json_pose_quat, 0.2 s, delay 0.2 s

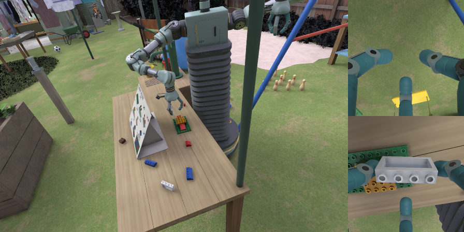R 402 -279 90, 0 0 -100, -91 43 0, 65, tips 0 -43 146, 37 23 146, -31 18 146. L 306 359 469, 0 0 -100, -88 -47 0, 40, tips 0 28 147, 24 -14 147, -24 -14 147. Base. Camera 1417 -140 802, -79 -12 -60, -2 99 -16
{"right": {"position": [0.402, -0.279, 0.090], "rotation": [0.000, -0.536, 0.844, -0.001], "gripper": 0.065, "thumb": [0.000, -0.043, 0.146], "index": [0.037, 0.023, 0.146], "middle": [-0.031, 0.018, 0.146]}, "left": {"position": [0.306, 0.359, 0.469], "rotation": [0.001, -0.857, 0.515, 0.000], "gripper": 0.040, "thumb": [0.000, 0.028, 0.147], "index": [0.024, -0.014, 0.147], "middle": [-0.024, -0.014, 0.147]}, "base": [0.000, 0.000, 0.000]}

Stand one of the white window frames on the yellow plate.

{"right": {"position": [0.454, -0.248, 0.084], "rotation": [-0.002, -0.600, 0.800, -0.002], "gripper": 0.050, "thumb": [0.000, -0.038, 0.146], "index": [0.032, 0.016, 0.145]}, "left": {"position": [0.306, 0.359, 0.468], "index": [0.025, -0.014, 0.148]}}
